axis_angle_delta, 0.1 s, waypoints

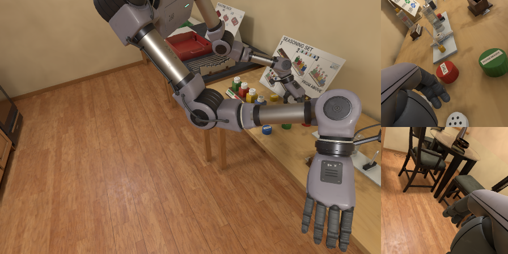R 576 -420 323, 13 -4 -99, -2 -100 3, 96, tips 15 -12 123, 26 105 124, 5 106 125, -16 106 122, -40 102 103. L 479 347 36, 0 0 -100, -86 50 0, 52, tips 15 -13 124, 24 -80 125, 5 -80 125, -11 -40 66, -27 -38 59. Base. Camera 447 -735 809, -36 67 -64, 92 37 -13

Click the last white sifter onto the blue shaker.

right position: 0.0 0.0 0.1
left position: -0.1 0.1 -0.9; rotation: 0.92 -0.39 0.01 0.9; gripper: 4.4; thumb: 0.0 -0.4 0.0; index: 0.0 0.5 0.0; middle: 0.0 0.5 0.0; ring: 0.0 0.0 0.0; little: 0.0 0.0 0.0
base: 0.0 0.0 0.0
